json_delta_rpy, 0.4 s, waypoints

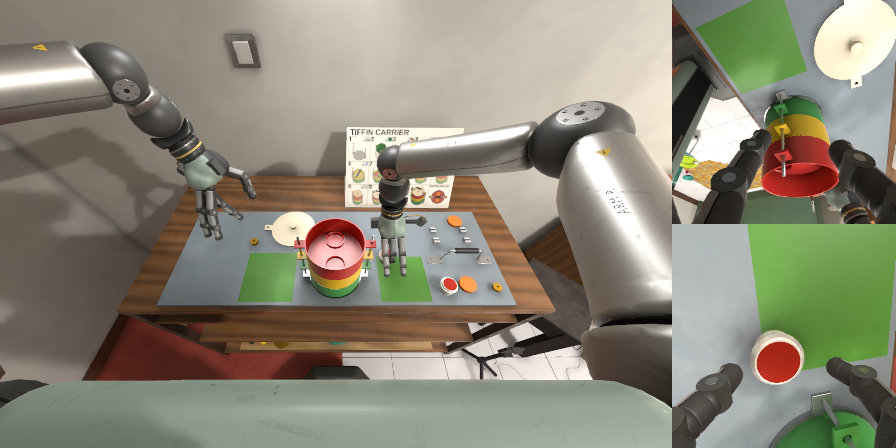R 512 -169 76, -20 -10 -98, -98 1 20, 65, tips 0 -42 145, 23 102 129, 0 41 147, -23 102 130. L 509 237 283, -10 -36 -93, 90 -42 6, 45, tips 0 44 145, 23 -92 137, 0 -18 157, -23 -92 137. Base. Head 0 52. Camera 131 1 699, 61 0 -79, 0 -100 0

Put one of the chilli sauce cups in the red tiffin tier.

{"right": {"position": {"x": -0.1, "y": 0.2, "z": -31.3}, "rotation": {"roll": -0.5, "pitch": 0.1, "yaw": 0.0}, "grip": 0.52, "thumb": {"thumb_x": 0.0, "thumb_y": -0.2, "thumb_z": 0.0}, "index": {"index_x": 0.0, "index_y": 0.8, "index_z": 0.3}, "middle": {"middle_x": 0.0, "middle_y": -0.4, "middle_z": 0.0}, "ring": {"ring_x": 0.0, "ring_y": 0.2, "ring_z": 0.0}}, "left": {"position": {"x": 0.0, "y": -0.1, "z": 0.0}, "thumb": {"thumb_x": 0.0, "thumb_y": 0.3, "thumb_z": 0.2}, "index": {"index_x": 0.0, "index_y": 0.2, "index_z": 0.0}, "middle": {"middle_x": 0.0, "middle_y": -0.4, "middle_z": 0.2}, "ring": {"ring_x": 0.0, "ring_y": 0.4, "ring_z": 0.7}}, "head": {"pan": 0.1, "tilt": 0.0}}
